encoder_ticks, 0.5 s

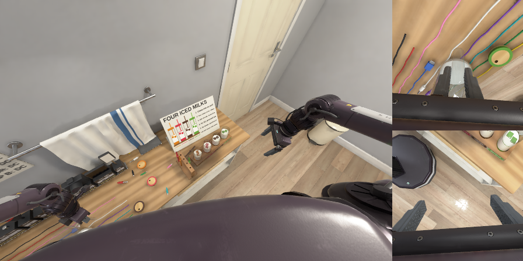R joints 45 89 -65 103 -62 8 33, 387 -419 301, 9 25 -97, 94 -34 0, 110. L joints 57 77 -114 86 -47 -9 70, 237 518 116, -21 12 -97, -50 -87 0, 22. Torso joints 943. Base. Camera 126 -13 883, 57 -10 -82, -18 -98 0
2555,3065,1313,3217,1339,2140,2422,110,2701,2923,750,3024,1516,1950,2846,22,943,0,0,2048

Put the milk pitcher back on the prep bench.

2555,3065,1313,3217,1339,2140,2422,110,2699,2919,754,3010,1512,1964,2861,0,943,0,0,2048
